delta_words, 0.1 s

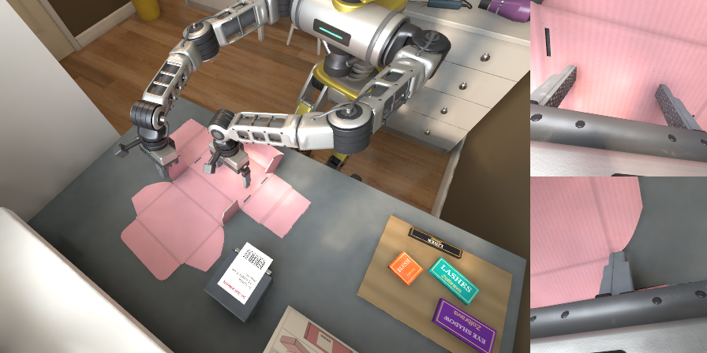R -331 646 386, -17 97 -19, -75 0 66, 0. L -135 684 403, -5 100 -6, -75 0 66, 109. Base. Camera 1459, -4 87 49, 100 5 0

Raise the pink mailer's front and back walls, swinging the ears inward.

R right 6 down 8 away 7 tipaway 0 open 1 L right 2 down 16 tipnear 1 cw 1 tipright 1 open 1 B500500500
